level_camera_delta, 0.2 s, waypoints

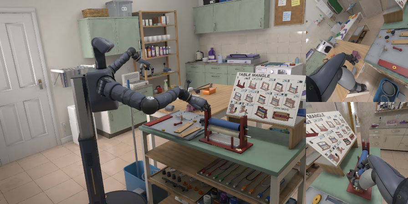R 303 485 1529, 50 73 47, 68 0 -73, 14, tips 15 27 125, 15 66 125, 7 45 62, -10 42 56, -22 42 51. L -81 313 2079, 0 100 1, -98 0 -20, 75, tips 15 -2 125, 24 -92 125, 6 -92 126, -10 -40 66, -21 -40 59. Base. Camera 701, -2 26 97, 100 8 0

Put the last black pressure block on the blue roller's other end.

R500510500499500500487t502518495i503482494r500499500l500500500 L501500500500500500501t500500500i500500500m500500500r500501501l500500499 B500500500
